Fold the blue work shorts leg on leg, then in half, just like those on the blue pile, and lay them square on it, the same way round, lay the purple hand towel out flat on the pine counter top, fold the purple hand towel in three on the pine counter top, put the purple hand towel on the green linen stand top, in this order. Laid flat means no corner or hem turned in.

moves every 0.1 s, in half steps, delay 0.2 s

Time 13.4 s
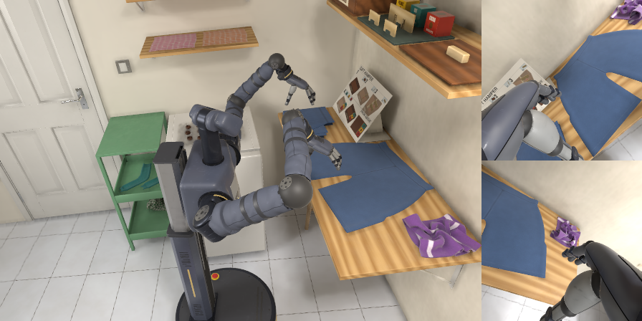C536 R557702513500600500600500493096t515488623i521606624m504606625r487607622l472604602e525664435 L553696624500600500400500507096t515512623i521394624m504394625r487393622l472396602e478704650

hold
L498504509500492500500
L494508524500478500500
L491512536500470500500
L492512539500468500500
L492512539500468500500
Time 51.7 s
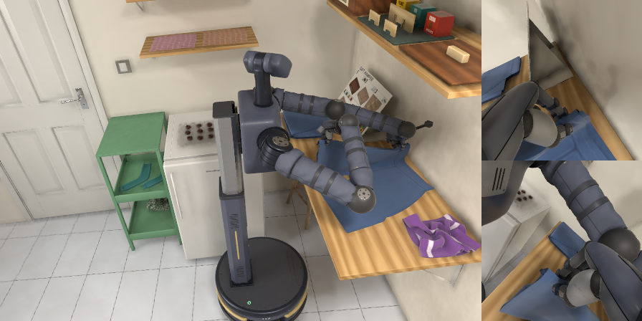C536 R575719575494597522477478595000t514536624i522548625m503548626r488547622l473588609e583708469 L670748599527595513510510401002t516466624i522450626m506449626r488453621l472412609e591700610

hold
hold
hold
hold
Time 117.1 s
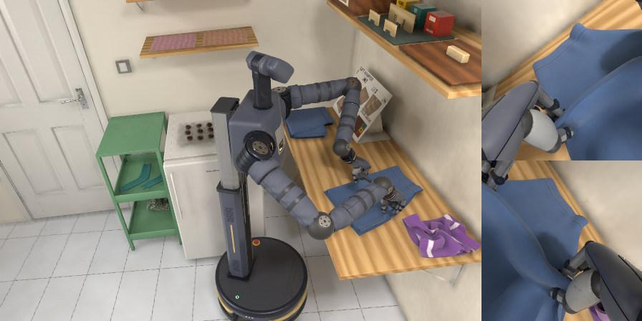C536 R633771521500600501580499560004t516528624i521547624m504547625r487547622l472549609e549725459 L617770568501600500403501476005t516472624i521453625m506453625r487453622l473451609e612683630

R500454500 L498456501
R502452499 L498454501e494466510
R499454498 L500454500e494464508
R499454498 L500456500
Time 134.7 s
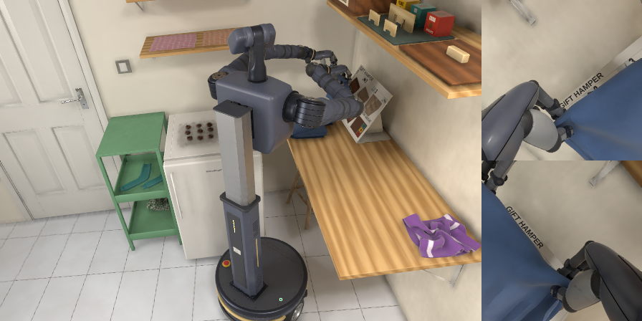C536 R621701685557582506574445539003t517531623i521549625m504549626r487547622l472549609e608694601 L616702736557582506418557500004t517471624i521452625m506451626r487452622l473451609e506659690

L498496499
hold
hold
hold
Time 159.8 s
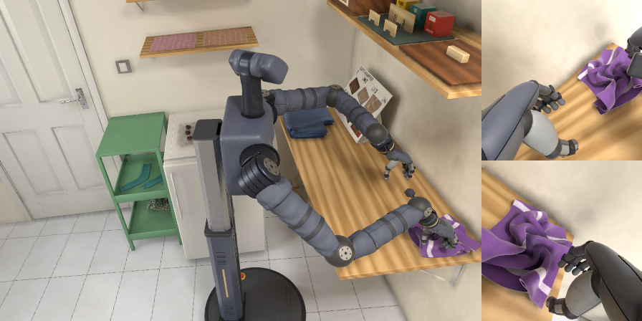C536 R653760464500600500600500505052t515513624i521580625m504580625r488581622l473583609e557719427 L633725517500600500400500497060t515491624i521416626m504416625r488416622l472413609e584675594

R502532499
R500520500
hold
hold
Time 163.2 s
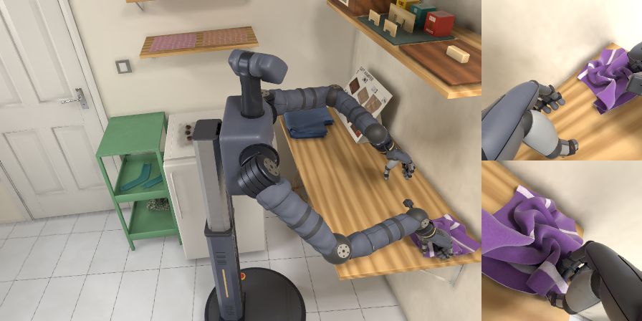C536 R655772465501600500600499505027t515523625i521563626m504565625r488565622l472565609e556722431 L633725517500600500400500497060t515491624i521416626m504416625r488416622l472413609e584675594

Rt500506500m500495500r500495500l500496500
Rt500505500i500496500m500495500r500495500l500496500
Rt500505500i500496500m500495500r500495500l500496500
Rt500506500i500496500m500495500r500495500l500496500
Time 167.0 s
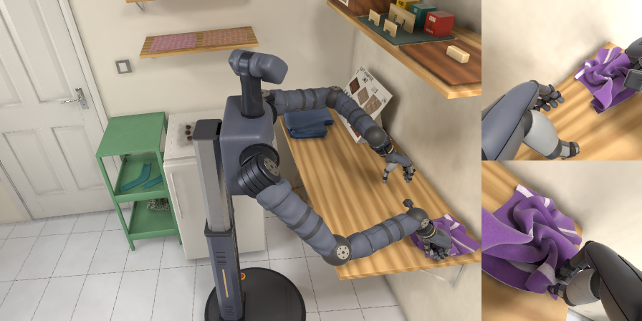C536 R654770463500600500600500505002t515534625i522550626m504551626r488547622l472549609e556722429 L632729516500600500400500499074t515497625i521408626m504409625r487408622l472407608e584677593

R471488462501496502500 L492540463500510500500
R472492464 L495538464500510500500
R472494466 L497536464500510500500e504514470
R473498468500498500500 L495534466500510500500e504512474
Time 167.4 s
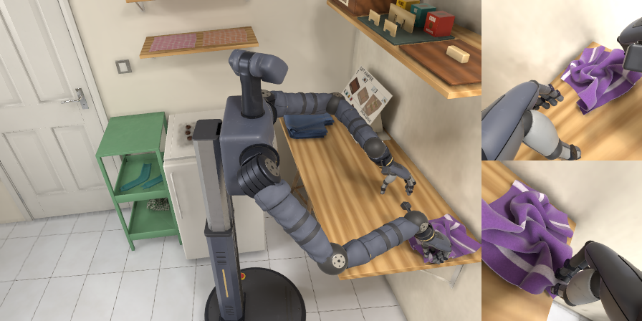C536 R648767456500600500600500508002t515534625i522550626m504551626r488547622l472549609e551722422 L631738508500600500400500508080t515501624i521406626m504406625r487405622l472404607e585682589

R476498471500496500500 L496530468499510498500e502512477
R479500475 L496526470499510498500
R482500480501496502500 L497522474500510500500
R486502485 L496522478500512500500
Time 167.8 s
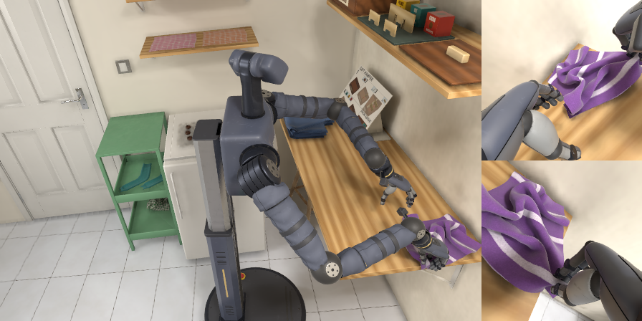C536 R643766449500600500600500510002t515534625i522550626m504551626r488547622l472549609e545722415 L630745501500600500401500515080t515501624i521406626m504406625r487405622l472404607e586685583

R489502489 L497520480498512501500
R492502492500498500500 L498516484498510501500
R493502496500496500500 L498512486500510500500
hold
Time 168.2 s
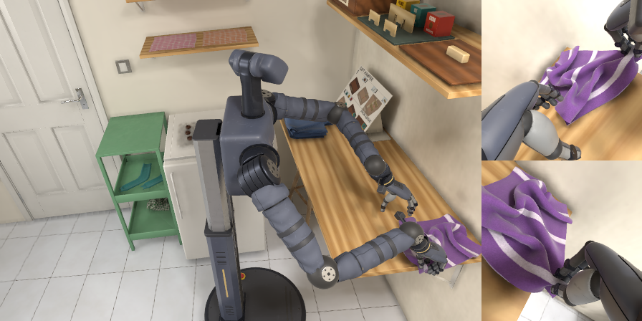C536 R639766445499600500599501512002t515534625i522550626m504551626r488547622l472549609e542722411 L629750496500600500403500524080t515501624i521406626m504406625r487405622l472404607e585688579

L499502498
hold
hold
hold
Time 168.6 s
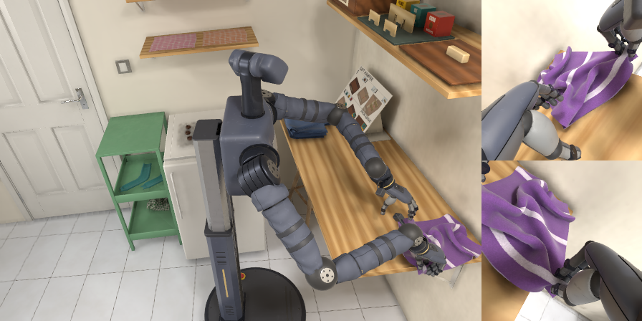C536 R639766445499600500599501513002t515534625i522550626m504551626r488547622l472549609e541722410 L629752494500600500404500528080t515501624i521406626m504406625r487405622l472404607e585688578

L490522484
L479544468
R499500498 L479550466
L485540475499502498500
L490536484
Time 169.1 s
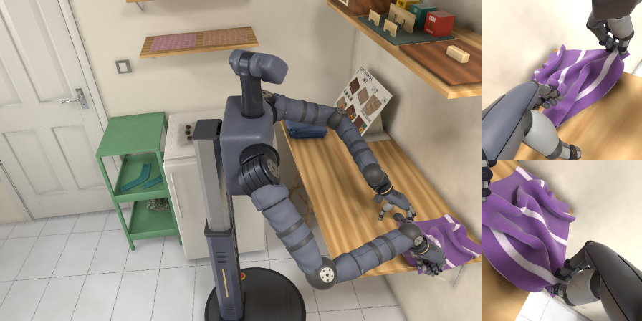C536 R639766445499600500599501513002t515534625i522550626m504551626r488547622l472549609e541722410 L626758490499600500404499528080t515501624i521406626m504406625r487405622l472404607e585691575

L494534491e496514485
L494530493
L497526495
L497524497498502501500
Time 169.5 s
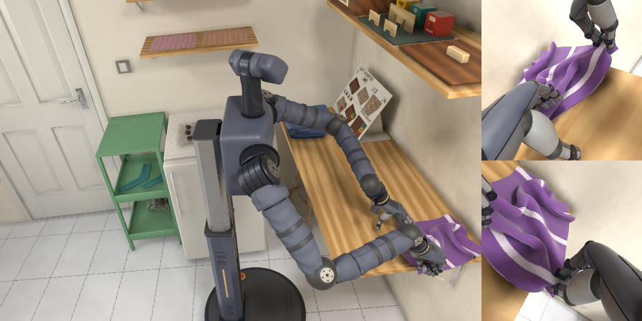C536 R639766445499600500599501513002t515534625i522550626m504551626r488547622l472549609e541722410 L625765486500600500404500529080t515501624i521406626m504406625r487405622l472404607e583696571

L500518500
L501510502
hold
hold
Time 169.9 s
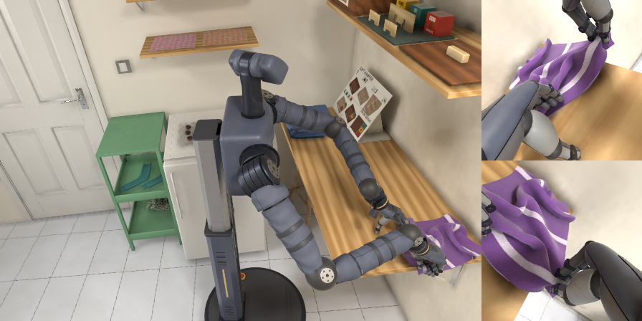C536 R639766445499600500599501513002t515534625i522551626m504551626r488547622l472549609e541722410 L624770486500600499404500530080t515501624i521406626m504406625r487405622l472404607e582699570

hold
L500504500
L500508500
L498510501
L498508501
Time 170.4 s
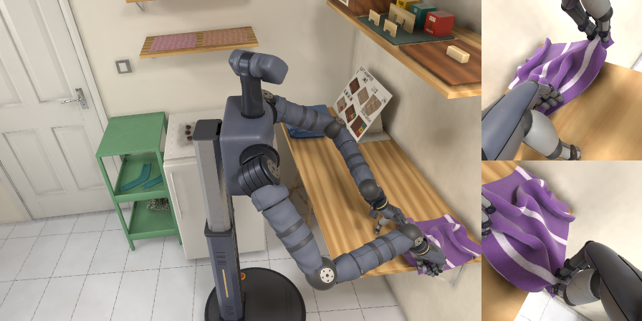C536 R639766445499600500599501513002t515534625i522551626m504551626r488547622l472549609e541722410 L624771486500600499404500530080t515501624i521406626m504406625r487405622l472404607e582699569

L500506500
L500508500
Lr500501500
hold
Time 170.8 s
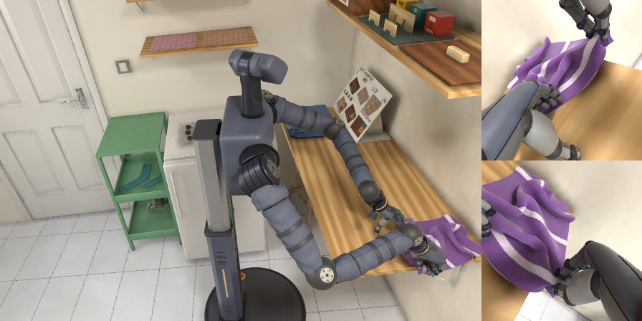C536 R638766445499600500599501513002t515534625i522551626m504551626r488547622l472549609e541722410 L624772486501600499404501530080t515501624i521406626m504406625r487405622l472404607e582700569

hold
hold
L492506500
L481506497
L470506496
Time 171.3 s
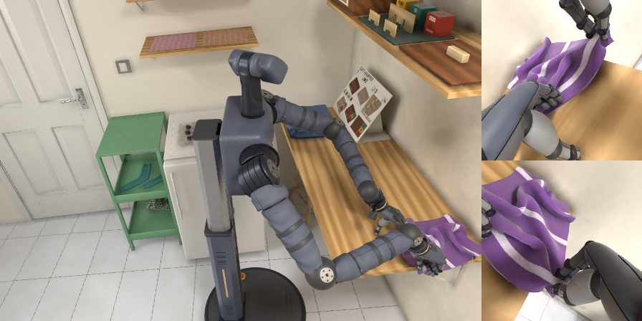C536 R638766445499600500599501513002t515534625i522551626m504551626r488547622l472549609e541722410 L624772486501600499404501529080t515501624i521406626m504406625r487405622l472404607e582700569

L465506495
L464506495i500502500
L464506495
L465506495m500502501
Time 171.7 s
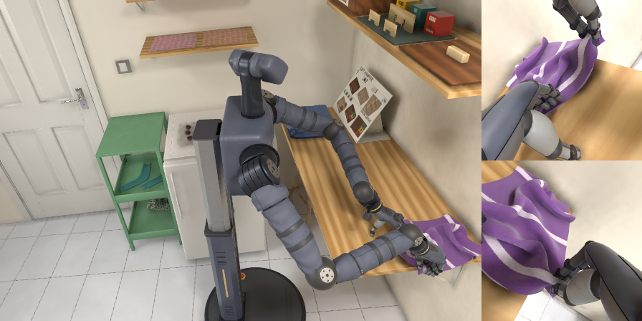C536 R638766445499600500599501513002t515534625i522551626m504551626r488547622l472549609e541722410 L619772485501600499404502529082t515501624i521404625m504404625r488405622l472404607e581701570

L467506494m500503501
L465506495i500502500
L464506495m501504500
L464506495m501504500
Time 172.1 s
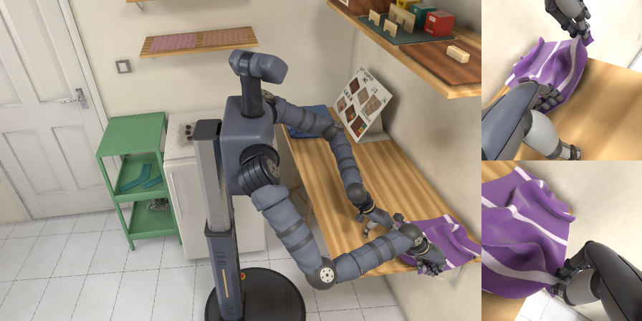C536 R638766445499600500599501513002t515534625i522551626m504551626r488547622l472549609e541722410 L613772484502600499404502529082t515501624i521405625m504403625r488406622l472404607e580703570

L465506495m501504500
L465506495
L465506493m500504501
L472506495i500502501
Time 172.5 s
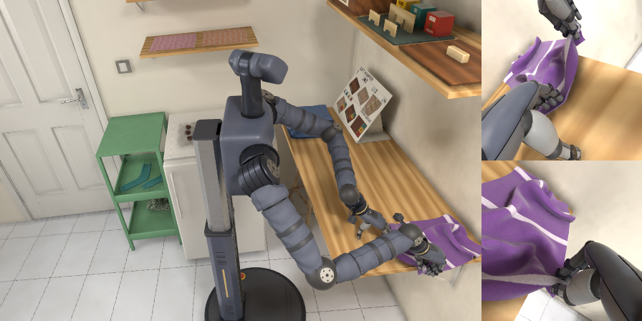C536 R638766445499600500599501513002t515534625i522551626m504551626r488547622l472549609e541722410 L606772482501600499404502529081t515501624i521406625m504405625r488406622l472404607e579705570

L483506498
hold
hold
hold
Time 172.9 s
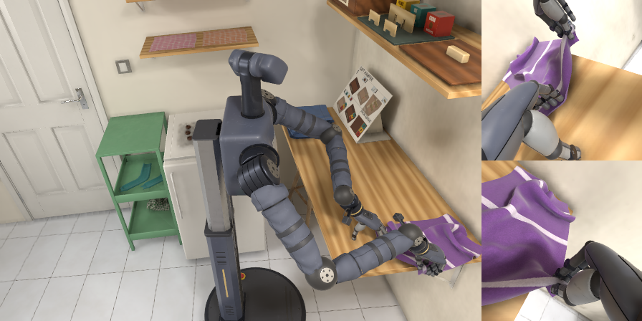C536 R638766445499600500599501513002t515534625i522551626m504551626r488547622l472549609e541722410 L601772481502600499404502529080t515501624i521405626m504406625r488406622l472404607e579707569

L508478508501498504500t500496500i500504500m500506500r500504500l500503501
L517456516501496504500t500488500i500511500m500512500r500511500l500511503
L529450525501494502500i500511500m500510500r500511500l500509502
L538460533502492501500t500496500i500504500m500505500r500505500l500507501
L545470538501494502500t500497500i500503500m500502500r500503500
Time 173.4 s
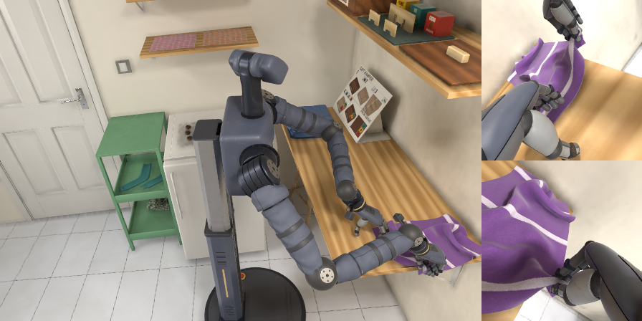C536 R639766445499600500599501513002t515534625i522551626m504551626r488547622l472549609e541722410 L603766483500600499404500528064t515494625i521413626m504415626r488413622l472412609e580704571

L547478537501494502500t500499500i500501500e509474527
L545488536501494502500t501490499i500506499m500503499
Rt505542478 L542494532500494500500t500498500i500501500m500501500
L536500528500494500500t501489499i500506499m500503499
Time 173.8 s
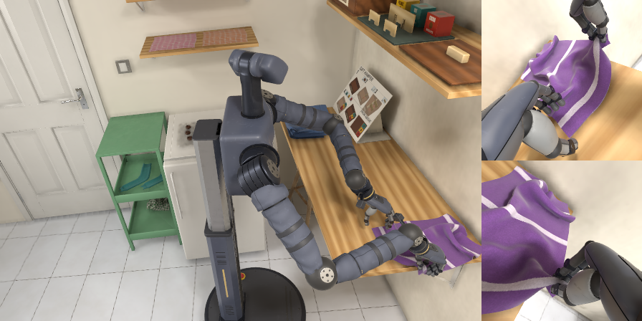C536 R639766445499600500599501513002t515534625i522551626m504551626r488547622l472549609e541722410 L613760491499600500403499523056t515489625i521418626m504418626r488418622l472416609e582699577

L531504525502494499500t500503500i500499500m500499500
L524506521502494499500i500498500
L521506515500494500500
L510504508
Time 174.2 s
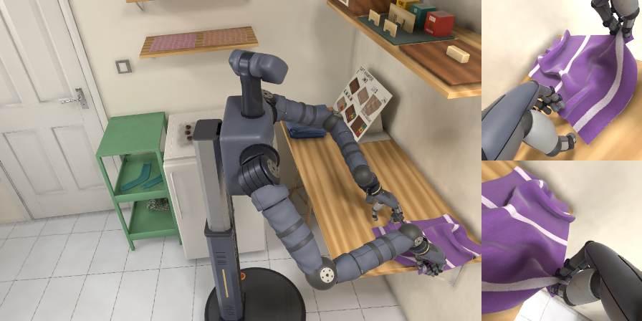C536 R639766445499600500599501513002t515534625i522551626m504551626r488547622l472549609e541722410 L620761497499600501402499518048t515484624i521421625m504420625r488418622l472416609e582698580

L503502503500498500500
hold
hold
L492512492500494500500t500496500i500504500m500504500r500504500l500504500
L483522484500488500500t500492500m500502500
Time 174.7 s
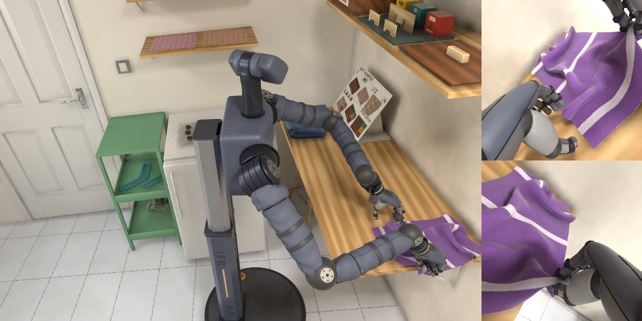C536 R639766445499600500599501513002t515534625i522551626m504551626r488547622l472549609e541722410 L622761499499600501401499516054t515488624i521419625m504419625r488418622l472416609e582698581

L483526484499484498500t500497500i500503500m500502500
L491522488499484498500t500492499i500504500m500502500r500506500l500506500e496514476
L495522495499484498500t500501500i500501500m500501500r500501500l500501500e497512480
L498520499499486498500
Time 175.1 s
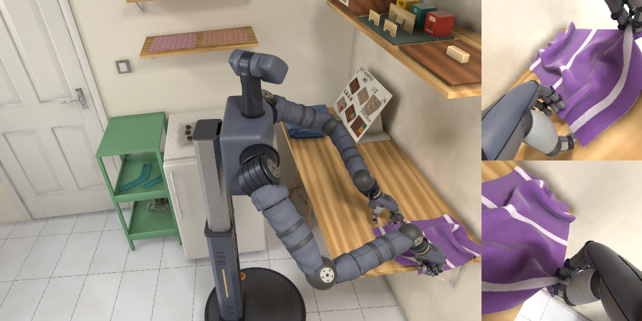C536 R639766445499600500599501513002t515534625i522551626m504551626r488547622l472549609e541722410 L620765496499600500400499509045t515482624i521422625m504421625r488421622l472420609e581701577

L498520501
L499516498500498500500i500499500
Lt500501500
hold
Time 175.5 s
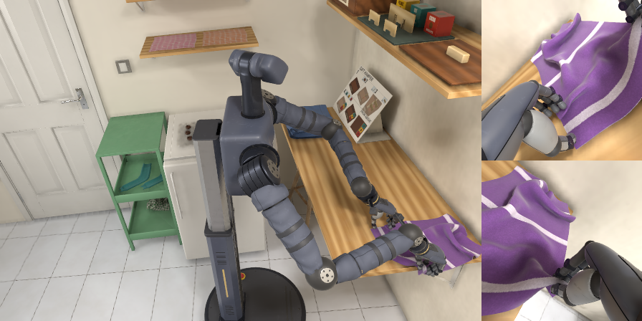C536 R639766445499600500599501513002t515534625i522551626m504551626r488547622l472549609e541722410 L619769496500600500400500499045t515483624i521424625m504422625r488423622l472421609e580704574

hold
L501504502
L501508502
L498512501
L498512501
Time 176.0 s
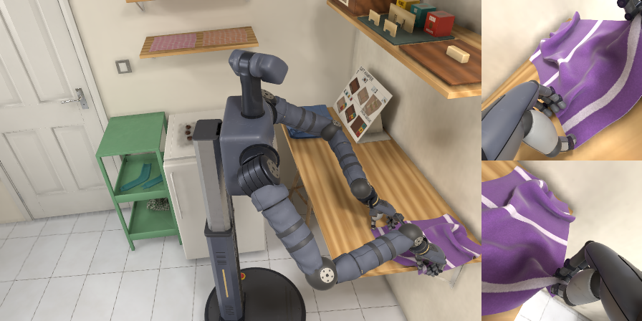C536 R638766445499600500599501513002t515534625i522551626m504551626r488547622l472549609e541722410 L619771495500600500400500499046t515483624i521423625m504422625r488423622l472421609e579705573

L499514502m499500501
Li501498500
L499510502i501498501
hold
